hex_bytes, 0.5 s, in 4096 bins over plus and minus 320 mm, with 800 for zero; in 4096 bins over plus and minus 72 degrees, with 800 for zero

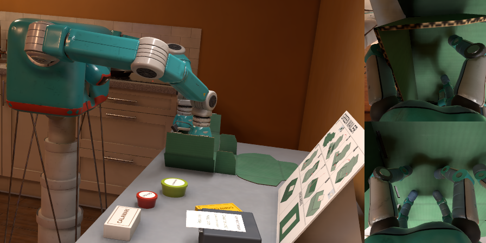R 88 419 1356, -1 100 0, 81 1 59, 52, tips 0 -37 122, 29 0 121, 0 29 121, -29 0 121. L 34 410 1479, 0 100 1, 81 -1 59, 97, tips 0 55 123, 54 0 123, 0 -55 123, -55 0 123. Base. Camera 433, 2 21 98, 100 -9 0

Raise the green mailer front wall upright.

8017FE7FE8008008008EC8008008008008008008008008008008008007FE7FB85B8008008003D28008008008058007F8800808807800800800800800800
